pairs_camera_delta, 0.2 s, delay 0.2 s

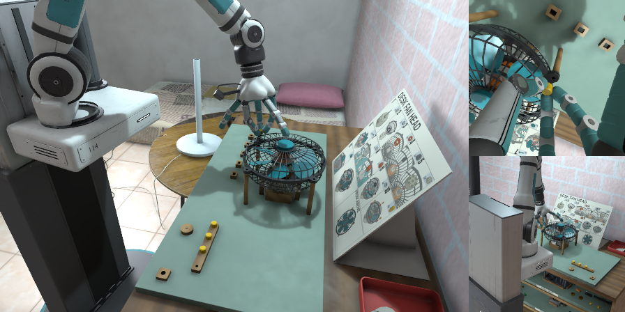R 72 -74 906, 16 92 37, 66 -38 65, 9, tips 0 -12 147, 112 -36 129, 7 11 148, -8 10 146, -110 -36 130. Base. Camera 567, 0 -85 -52

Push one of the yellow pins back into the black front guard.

position x=-2 y=+6 z=+10 rotation rx=+0.1 ry=+0.1 rz=+0.0 grip=-9 thumb thumb_x=+0 thumb_y=+10 thumb_z=-6 index index_x=+0 index_y=+0 index_z=+0 middle middle_x=-5 middle_y=-8 middle_z=-5 ring ring_x=+4 ring_y=-6 ring_z=-4 little little_x=-2 little_y=-1 little_z=-2 | base forward=+0 left=+0 turn_left=+0.0
